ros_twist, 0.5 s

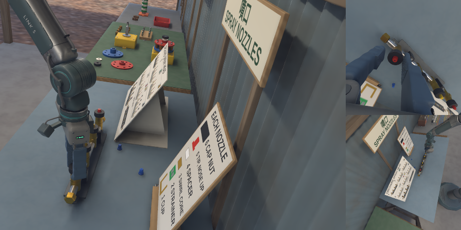R 565 -416 920, 1 1 -100, -25 97 1, 44. Base. Camera 580 -1077 1460, 29 83 -48, 96 -24 16

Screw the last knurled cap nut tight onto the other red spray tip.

twist: {linear: {x: -0.017, y: -0.021, z: -0.001}, angular: {x: -0.01, y: 0.00, z: 1.47}}
gripper: {position: 0.020}
cmd_vel: {linear: {x: 0.000, y: 0.000}, angular: {z: 0.000}}
